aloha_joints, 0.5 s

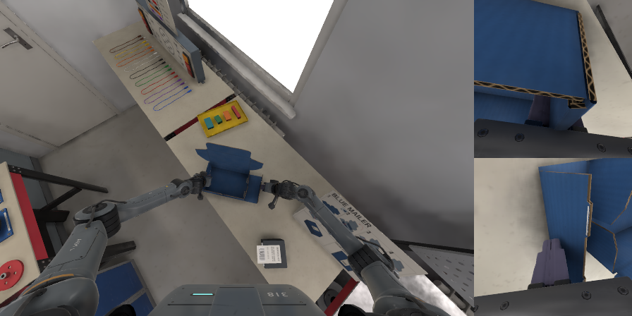R joints 4 31 -37 84 -37 -30 87, 389 -151 50, 25 39 -89, 13 90 43, 0. L joints 34 35 -89 75 -10 -34 84, 462 182 25, 45 -10 -89, 22 98 0, 13. Torso joints 709. Base. Head 0 69. Camera 216 0 966, 36 0 -93, 0 -100 0
[0.601, 0.603, -1.553, 1.311, -0.173, -0.602, 1.471, 0.14, 0.064, 0.544, -0.650, 1.464, -0.646, -0.525, 1.517, 0.00, 0.709, 0.000, 0.000, 0.000, 0.000, 1.200]

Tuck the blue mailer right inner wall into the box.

[0.594, 0.588, -1.566, 1.281, -0.137, -0.583, 1.458, 0.00, 0.072, 0.523, -0.662, 1.412, -0.620, -0.503, 1.484, 0.05, 0.708, 0.000, 0.000, 0.000, -0.001, 1.200]
